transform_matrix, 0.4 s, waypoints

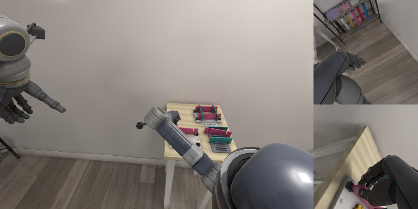R 479 -420 50, -27 -40 -87, 78 -62 5, 0, tips 15 40 124, 23 55 126, 5 55 125, -10 43 56, -22 42 51. L 550 32 336, 3 -29 -96, -64 -74 20, 96, tips 15 12 123, 21 -106 124, 4 -106 125, -13 -107 122, -28 -104 102. Base. Camera 105 -50 609, 65 -45 -62, -57 -82 0
right matrix: 0.564 0.782 -0.266 0.479 0.670 -0.622 -0.405 -0.420 -0.482 0.050 -0.875 0.050; gripper: 0.000; thumb: 0.015 0.040 0.124; index: 0.023 0.055 0.126; middle: 0.005 0.055 0.125; ring: -0.010 0.043 0.056; little: -0.022 0.042 0.051
left matrix: 0.764 -0.644 0.026 0.550 -0.611 -0.737 -0.288 0.032 0.205 0.204 -0.957 0.336; gripper: 0.096; thumb: 0.015 0.012 0.123; index: 0.021 -0.106 0.124; middle: 0.004 -0.106 0.125; ring: -0.013 -0.107 0.122; little: -0.028 -0.104 0.102
base: 0.000 0.000 0.000

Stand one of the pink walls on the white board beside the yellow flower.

right matrix: 0.564 0.782 -0.267 0.478 0.670 -0.622 -0.405 -0.421 -0.483 0.050 -0.874 0.061; gripper: 0.008; thumb: 0.014 0.035 0.124; index: 0.023 0.059 0.125; middle: 0.005 0.060 0.125; ring: -0.010 0.044 0.055; little: -0.021 0.042 0.051
left matrix: 0.764 -0.645 0.027 0.550 -0.611 -0.737 -0.289 0.032 0.206 0.204 -0.957 0.336
